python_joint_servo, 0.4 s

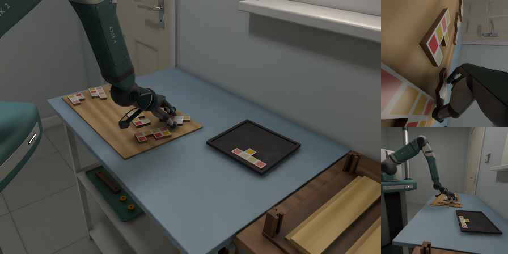R joints -52 47 118 -42 -60, 430 444 13, 72 8 -69, -11 99 0, 29, tips 16 17 107, 16 77 107, 6 45 63. Torso joints 594. Base. Camera 505 -426 518, -3 86 -52, 100 5 2
arm.servo_j([-0.913, 0.819, 2.067, -0.730, -1.050])
arm.gripper.move(0.029)
arm.move_thumb(0.016, 0.017, 0.107)
arm.move_index(0.016, 0.077, 0.107)
arm.move_middle(0.006, 0.045, 0.063)
torso.move(0.594)
base.move(0.000, 0.000, 0.000)

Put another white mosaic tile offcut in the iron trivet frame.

arm.servo_j([-0.907, 0.757, 2.067, -0.625, -0.981])
arm.gripper.move(0.035)
arm.move_thumb(0.015, 0.013, 0.110)
arm.move_index(0.015, 0.081, 0.111)
arm.move_middle(0.006, 0.044, 0.068)
